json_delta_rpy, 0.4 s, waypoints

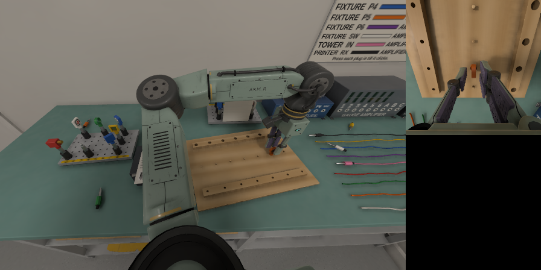R 507 -356 52, 0 0 -100, 100 -4 0, 25. Base. Camera 235 -20 452, 69 -18 -70, -25 -97 0

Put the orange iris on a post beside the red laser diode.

{"arm": {"position": {"x": 0.2, "y": 0.5, "z": -12.8}, "rotation": {"roll": 0.2, "pitch": 0.0, "yaw": 0.4}}, "base": {"forward": -0.6, "left": 0.0, "turn_left": 0.0}}
